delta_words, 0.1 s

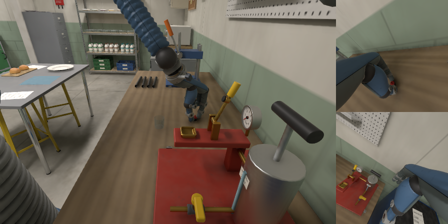R 15 -30 120, 0 100 0, 100 0 0, 154, tips 26 -17 196, 37 167 199, 7 168 200, -22 168 194. L 139 411 724, 6 100 -7, -76 0 -64, 9, tips 26 -50 198, 29 -100 200, 11 -70 120, -18 -64 107. Camera 437, 1 48 88, 100 -2 0

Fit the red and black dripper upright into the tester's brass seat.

R right 0 tipaway 0 L down 2 tipaway 0 close 9t500494500i500505500m500500499r500500499
